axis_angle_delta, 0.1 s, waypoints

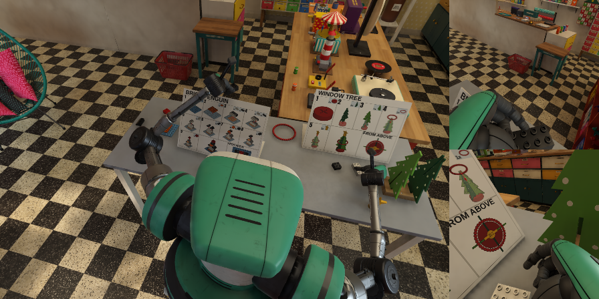R 753 -293 62, 55 41 -73, 60 -80 1, 44, tips 15 6 124, 15 87 125, 6 43 74, -10 40 66, -21 39 60. L 604 351 337, 67 -24 -70, -35 -94 0, 15, tips 15 -25 124, 16 -65 125, 7 -44 68, -9 -40 60, -20 -38 56. Base. Camera -141 -93 929, 56 35 -75, 54 -84 1

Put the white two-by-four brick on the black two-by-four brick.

right position: 1.5 1.1 -3.7; rotation: -0.16 -0.46 0.87 0.2; gripper: 3.2; thumb: 0.0 0.8 0.0; index: 0.0 -0.9 0.0; middle: 0.0 0.0 -0.1; ring: 0.0 0.0 0.0; little: 0.0 0.0 0.0
left position: 0.0 0.0 0.0; rotation: 0.08 0.15 -0.99 0.4; gripper: 0.0; thumb: 0.3 -3.3 -1.2; index: 0.5 3.0 -1.4; middle: 0.0 0.0 0.0; ring: 0.0 0.0 0.1; little: 0.1 0.0 0.0
base: 0.0 0.0 0.0
